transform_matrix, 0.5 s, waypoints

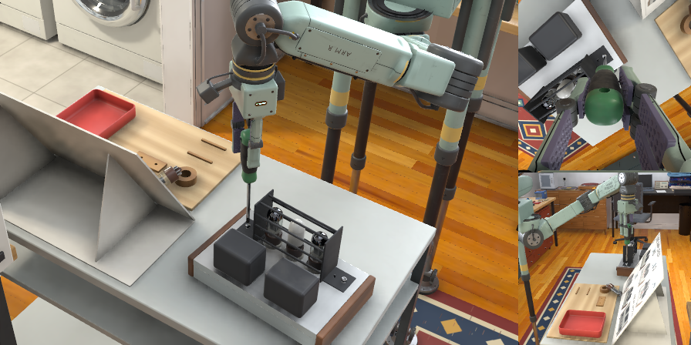R 730 -75 229, 0 0 -100, -72 -70 0, 31. Base. Camera 1631 356 1037, -69 -32 -65, -45 89 4
matrix: 0.697 -0.717 -0.002 0.730 -0.717 -0.697 -0.001 -0.075 -0.001 0.002 -1.000 0.229; gripper: 0.031
base: 0.000 0.000 0.000

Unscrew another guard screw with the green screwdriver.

matrix: -0.379 -0.925 0.000 0.726 -0.925 0.379 0.001 -0.076 0.000 0.000 -1.000 0.230; gripper: 0.019
